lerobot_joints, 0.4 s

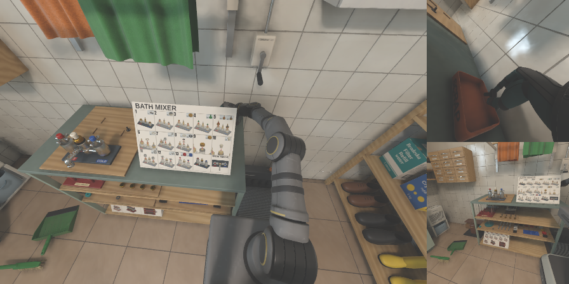R joints 7 66 22 51 58 35 -97, 710 177 822, 30 36 -88, 57 68 47, 9, tips 13 24 105, 13 54 105, 5 38 52. Torso joints 438. Base. Camera 16 166 1405, 63 6 -77, 9 -100 0
{"j1.pos": 7.0, "j2.pos": 66.1, "j3.pos": 22.0, "j4.pos": 51.3, "j5.pos": 58.2, "j6.pos": 35.1, "j7.pos": -96.6, "grip.pos": 11, "thumb_x.pos": 13.3, "thumb_y.pos": 24.5, "thumb_z.pos": 104.7, "index_x.pos": 12.6, "index_y.pos": 54.1, "index_z.pos": 105.0, "middle_x.pos": 5.3, "middle_y.pos": 37.8, "middle_z.pos": 52.3, "t1.pos": 438.2, "forward.pos": 0.0, "left.pos": 0.0, "turn_left.pos": 0.0}

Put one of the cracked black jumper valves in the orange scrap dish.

{"j1.pos": 6.8, "j2.pos": 69.5, "j3.pos": 22.7, "j4.pos": 49.5, "j5.pos": 58.5, "j6.pos": 34.4, "j7.pos": -98.7, "grip.pos": 0, "thumb_x.pos": 12.3, "thumb_y.pos": 30.5, "thumb_z.pos": 102.7, "index_x.pos": 13.6, "index_y.pos": 48.1, "index_z.pos": 103.0, "middle_x.pos": 5.3, "middle_y.pos": 37.3, "middle_z.pos": 53.1, "t1.pos": 438.1, "forward.pos": 0.1, "left.pos": -0.2, "turn_left.pos": 0.0}
